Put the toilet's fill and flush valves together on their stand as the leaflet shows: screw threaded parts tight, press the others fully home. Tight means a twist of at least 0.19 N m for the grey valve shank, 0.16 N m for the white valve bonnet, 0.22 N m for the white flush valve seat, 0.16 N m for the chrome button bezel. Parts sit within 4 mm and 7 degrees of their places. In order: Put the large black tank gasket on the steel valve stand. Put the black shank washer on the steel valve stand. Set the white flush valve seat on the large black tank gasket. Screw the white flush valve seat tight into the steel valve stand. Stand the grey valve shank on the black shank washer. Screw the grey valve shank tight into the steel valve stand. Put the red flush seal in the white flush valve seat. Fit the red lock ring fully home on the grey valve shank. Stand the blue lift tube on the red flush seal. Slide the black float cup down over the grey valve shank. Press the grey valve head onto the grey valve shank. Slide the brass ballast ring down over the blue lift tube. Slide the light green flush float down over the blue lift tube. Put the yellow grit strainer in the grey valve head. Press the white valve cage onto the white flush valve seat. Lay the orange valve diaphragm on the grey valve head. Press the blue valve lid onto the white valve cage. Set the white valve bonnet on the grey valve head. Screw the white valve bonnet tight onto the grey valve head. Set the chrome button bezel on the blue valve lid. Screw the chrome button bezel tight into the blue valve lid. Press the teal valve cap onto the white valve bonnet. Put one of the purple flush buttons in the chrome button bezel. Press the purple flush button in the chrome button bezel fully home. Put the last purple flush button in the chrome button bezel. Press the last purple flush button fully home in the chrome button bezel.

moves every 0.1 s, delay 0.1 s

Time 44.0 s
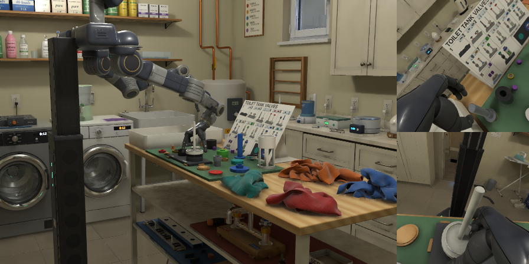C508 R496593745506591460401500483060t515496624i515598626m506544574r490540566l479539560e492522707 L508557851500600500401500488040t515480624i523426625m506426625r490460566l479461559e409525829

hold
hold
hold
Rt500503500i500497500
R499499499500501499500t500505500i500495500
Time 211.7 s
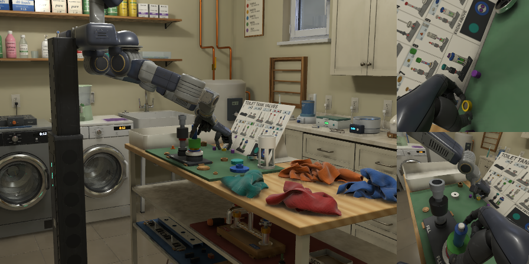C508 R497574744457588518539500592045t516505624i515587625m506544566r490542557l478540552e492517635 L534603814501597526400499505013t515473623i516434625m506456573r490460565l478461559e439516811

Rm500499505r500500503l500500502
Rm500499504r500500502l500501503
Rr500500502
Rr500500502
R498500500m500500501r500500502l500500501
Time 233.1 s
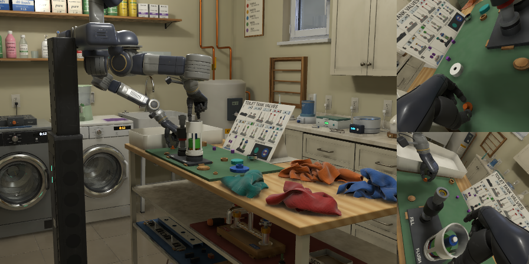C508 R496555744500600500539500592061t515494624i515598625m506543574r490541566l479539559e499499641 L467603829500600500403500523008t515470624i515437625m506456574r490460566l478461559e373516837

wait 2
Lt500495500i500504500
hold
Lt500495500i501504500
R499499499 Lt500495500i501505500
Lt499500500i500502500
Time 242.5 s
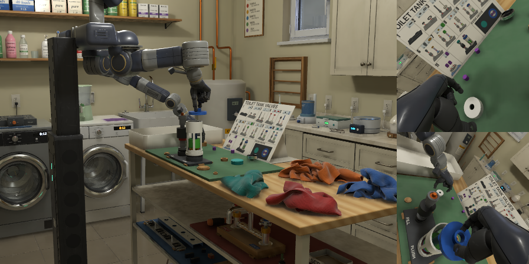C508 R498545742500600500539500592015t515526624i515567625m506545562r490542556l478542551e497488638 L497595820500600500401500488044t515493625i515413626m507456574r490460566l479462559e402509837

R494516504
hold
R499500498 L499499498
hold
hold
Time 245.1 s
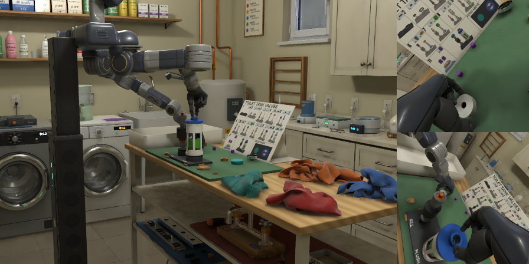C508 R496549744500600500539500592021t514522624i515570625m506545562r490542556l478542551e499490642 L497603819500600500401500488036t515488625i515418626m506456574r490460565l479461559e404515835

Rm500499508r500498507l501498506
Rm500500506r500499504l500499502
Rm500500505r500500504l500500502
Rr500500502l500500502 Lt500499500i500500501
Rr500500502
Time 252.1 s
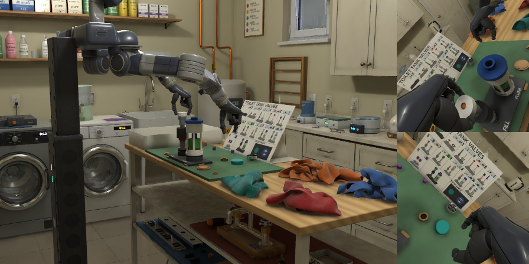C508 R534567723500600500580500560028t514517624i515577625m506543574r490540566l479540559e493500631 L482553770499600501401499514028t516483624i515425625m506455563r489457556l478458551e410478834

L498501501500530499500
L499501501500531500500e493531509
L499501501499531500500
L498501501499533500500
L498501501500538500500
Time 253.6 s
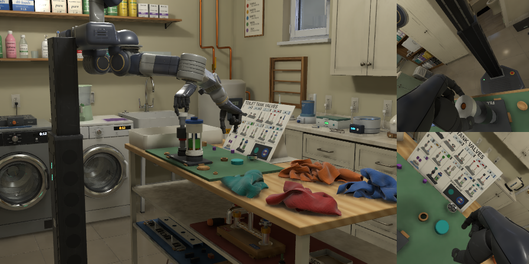C508 R534567723500600500580500560028t514517624i515577625m506543574r490540566l479540559e493500631 L481553771500600500567500574028t515483624i515425625m506455563r489457556l478458551e434499821

hold
hold
hold
L500499499t500492499i501508499
L501498498500495500500t500498500i500502500
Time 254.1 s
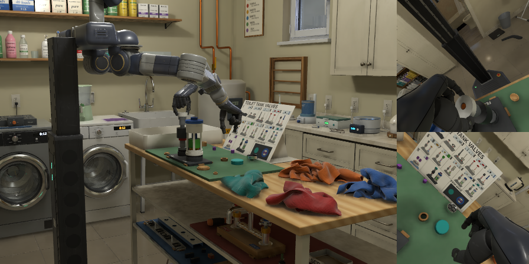C508 R534567723500600500580500560028t514517624i515577625m506543574r490540566l479540559e493500631 L481553771500600500582500558028t515483624i515425625m506455563r489457556l478458551e438498817

L501499498500476500500t500501500i500499500e487501513
L500499499500457500500t500503500i500498500
L499499501500449500500t500504500i500497500e463505531
L498499501499447499500
L498499501499446499500t500502500e455501528
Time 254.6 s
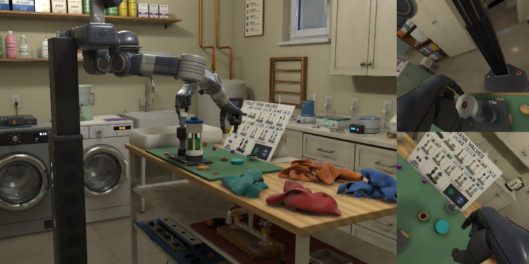C508 R534567723500600500580500560028t514517624i515577625m506543574r490540566l479540559e493500631 L482553771500600501541499591033t515486624i516422625m506455563r489457556l478458551e428500826

L498498500500446499500i500499500m500500501
L498498500500447499500m500501505r500501502l500501501e462483518
L499499499499449499500e468468513
L499499499499456499500m500501505r500502506l501502505e482459504
L499499499500465499500m500500505r500501504l501501504
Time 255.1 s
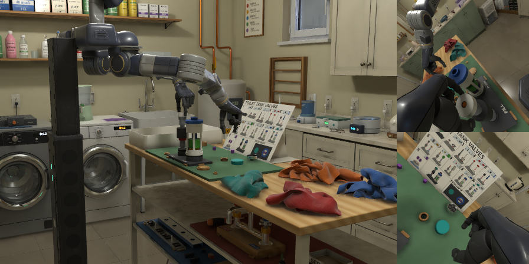C508 R534567723500600500580500560028t514517624i515577625m506543574r490540566l479540559e493500631 L482553771499600501447499585035t515488624i515420625m506456567r490458557l478459551e407492837

L498500499500469499500m500500505
L498499500499470500500i500499500m500500504r500500502l500501504e503473493
L498499499499471500500e505496497
L498500499500471500500r500500502l501500504e507518502
L499500500500470499500m500500501r500500502l501500502e511525501
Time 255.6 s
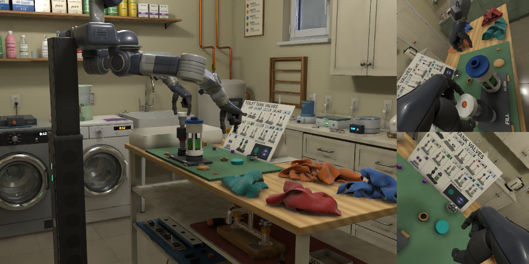C508 R534567723500600500580500560028t514517624i515577625m506543574r490540566l479540559e493500631 L481552771499600500408499540035t515488624i515419625m506456573r490459562l478461558e406477835

L500499500500464499500r500500502
L500499500500458500500r500500502
L500499499500453500500e544505478
L500499499501449500500r500501501
L500499500501447500500e551506465
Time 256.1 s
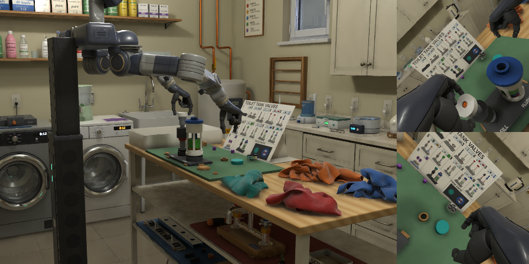C508 R534567723500600500580500560028t514517624i515577625m506543574r490540566l479540559e493500631 L482553771500600499404499470035t515488624i515419625m506456574r490459565l479461560e418485831

L499500500501446500500r500501501e546504464
L498500500501456501500e535494466
L497499499501477501500
hold
hold
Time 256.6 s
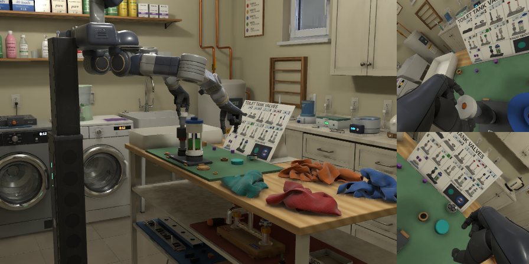C508 R534567723500600500580500560028t514517624i515577625m506543574r490540566l479540559e493500631 L482552770500600500454500411035t515488624i515419625m506456574r490460566l479461560e438485816

hold
hold
L499500500
L499501501
hold
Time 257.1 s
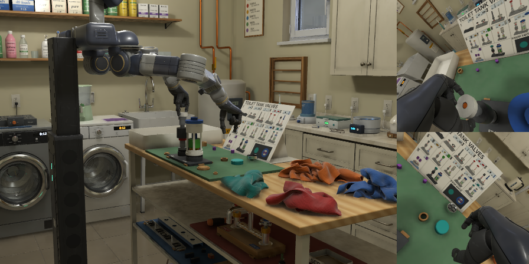C508 R534567723500600500580500560028t514517624i515577625m506543574r490540566l479540559e493500631 L482552771500600500454500411035t515488624i515419625m506456574r490460566l479461560e438485815

hold
hold
Lt500495500i500505500
hold
L499499500500501500500i500505500
Lt500501500i500505500
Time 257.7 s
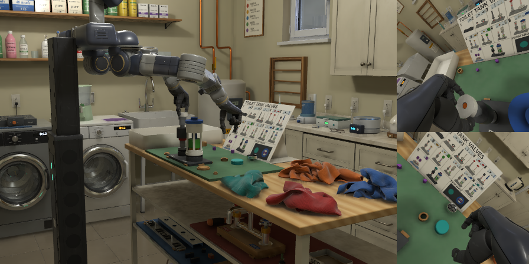C508 R534567723500600500580500560028t514517624i515577625m506543574r490540566l479540559e493500631 L482553771500600500454500411031t515485624i515423625m506456574r490460566l479461560e438485816

Lt500497500i500503500
L499499501500504500500t500492499i500507499m500500498r500499498l500499498
L499500500500523500500t500487498i501511498m500500497r500500497l501500497
L498500500500543500500m500500497l501500497e468489529
L498500501499552500500t501487498i502512498m500500497r500500497l501500497e456488534
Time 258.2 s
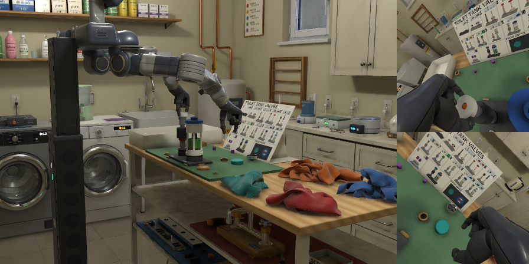C508 R534567723500600500580500560028t514517624i515577625m506543574r490540566l479540559e493500631 L482553771499600500441500419029t515484624i515425625m506456573r490460564l479461558e435485818

L498500501499553500500m500500497r500500497
L498499501500550499500i501512498m500500497l500500498e451495529
L498500500499547499500t499488498m500500497r500500497l500500498
L498500500499542500500e468486511
L498500500499535500500m500500497r500499497l500499498
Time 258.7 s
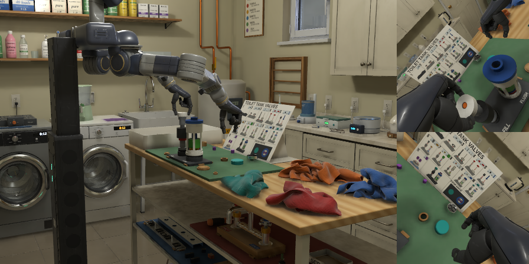C508 R534567723500600500580500560028t514517624i515577625m506543574r490540566l479540559e493500631 L482553771499600501400499500028t517483624i515425625m506456568r490460560l479461554e412480834

L499500501500530500500
L499500501499529500500m500500497r500499498l500499498
L499500501499530500500e494514505
L499500501499530500500
L499499501500531500500m500499499r500499499l500499499e502534505
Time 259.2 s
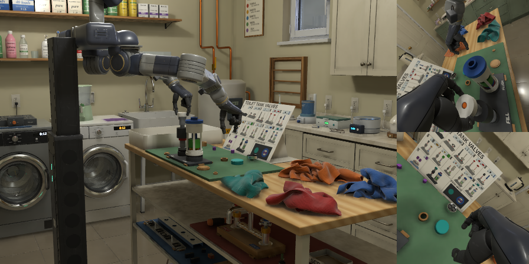C508 R534567723500600500580500560028t514517624i515577625m506543574r490540566l479540559e493500631 L482553771500600501417500556028t516483624i515424625m506456564r490459557l478460552e405479836

L499500501500535501500
L499500500500542501500e519537496
L499500500499548501500t498489499r499498499e530528489
L499500500499552501500
L499500500500554501500e545511476
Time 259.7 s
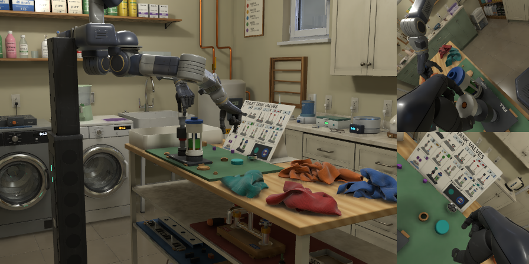C508 R534567723500600500580500560028t514517624i515577625m506543574r490540566l479540559e493500631 L482553771501600500475500597028t516482624i515424625m506455563r490458556l478459551e412496835

L499500500500554501500
L499500500501554501500e547498466
L499500500501555501500e544494463
L499500500501546501500
L499499500500525501500
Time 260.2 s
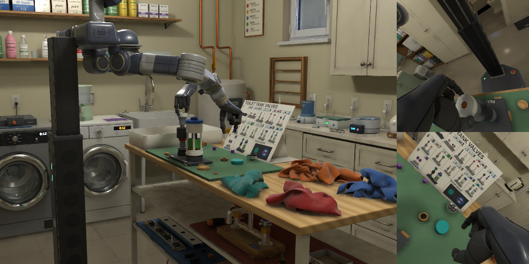C508 R534567723500600500580500560028t514517624i515577625m506543574r490540566l479540559e493499632 L482553771501600500568500573028t516482625i515423625m506455563r490457556l478458551e434498820

L499499500500508501500
hold
hold
hold
L499500499501500500500e503505497
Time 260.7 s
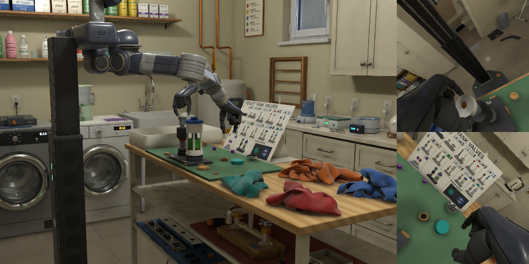C508 R534567723500600500580500560028t514517624i515577625m506543574r490540566l479540559e493499632 L482553771500600499583500556028t515482625i515423625m506455563r490457556l478458551e438498816

Le501511498
Lt499492499i502510499e502513497
L499499500500499500500t499497500i500503500
L499500500500494500500t500501500i500499500
L498500500500476500500t500502500i499498500e486501515
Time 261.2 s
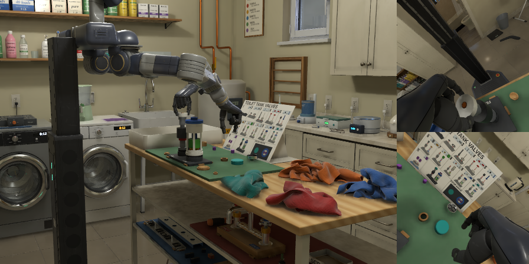C508 R534567723500600500580500560028t514517624i515577625m506543574r490540566l479540559e493500631 L482553771500600500583500556028t515482625i515423626m506455563r490457556l478458551e438502815

L498500500500457500500t500504500i499497500
L497499501500448500500i500497500
L497499501499446500500t500504500m500500501r500501501l500500501
L498499500499446499500t500502500m500501505r500502504l500501504
L498499499500446499500m500502507r500501503l500501503e456502523
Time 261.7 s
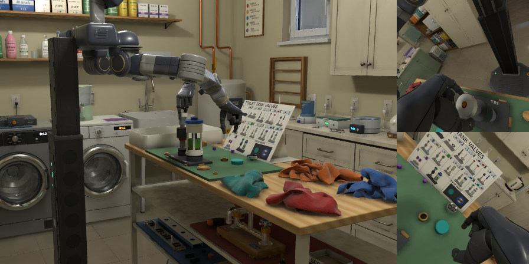C508 R534567723500600500580500560028t514517624i515577625m506543574r490540566l479540559e493500631 L482553771500600501523499597035t515486625i515419626m506455563r490457556l478458551e423506828

L498499499500448500500m500501507r500502506l501502505
L498499499499450500500m500500506r500500504l501500503e467485515
L499499499499455499500r500500504l500500503
L499499500500460499500m500500503r500500502l500500502
Re501500502 L498500499500463499500r500500502e494484503
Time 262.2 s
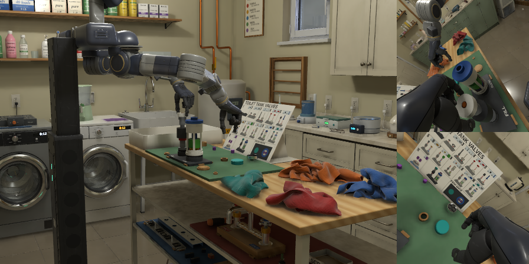C508 R534567723500600500580500560028t514517624i515577625m506543574r490540566l479540559e493500631 L482553771499600501435499576035t515488625i515419626m506457573r490459563l478460557e404501838

L498500499500463500500r500500502l501500501
L499499499499463500500r500500502l501500501
L499499499500462500500
L499500499500458500500r500501501
L500499500500453499500l500501501
